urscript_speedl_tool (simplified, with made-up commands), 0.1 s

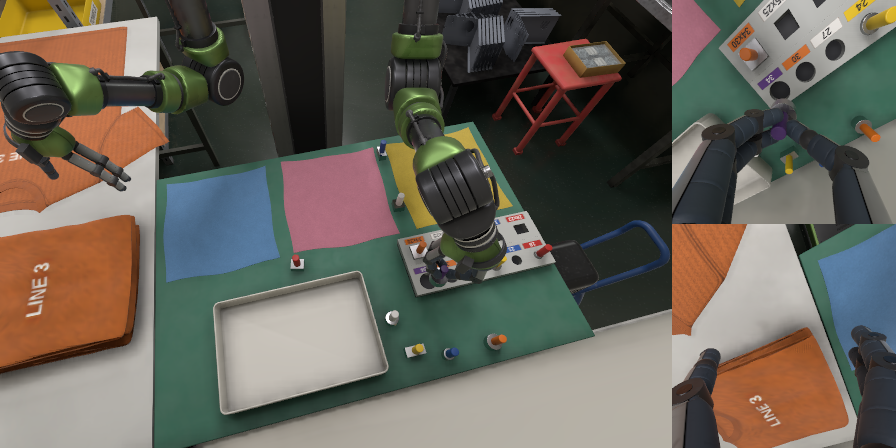R -503 558 396, 0 100 0, 99 0 -12, 126, tips 0 -75 146, 12 74 147, -12 74 147. L 203 583 206, -4 100 1, 87 4 -49, 2, tips 0 10 144, 12 -9 146, -12 -10 146. Base. Camera 707, 0 89 46, 100 0 0

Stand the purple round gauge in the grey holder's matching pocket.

right: speedl(in_tool([0.000, 0.000, 0.000, 0.00, 0.00, 0.00]), a=5)
right: rq_move(0)
right: set_thumb([0.000, 0.000, 0.000])
right: set_index([0.000, 0.000, 0.000])
right: set_middle([0.000, 0.000, 0.000])
left: speedl(in_tool([0.006, -0.001, 0.105, 0.00, 0.00, 0.00]), a=5)
left: rq_move(255)
left: set_thumb([0.000, 0.000, 0.000])
left: set_index([0.000, 0.000, 0.000])
left: set_middle([0.000, 0.000, 0.000])
set_base([0.000, 0.000, 0.00])
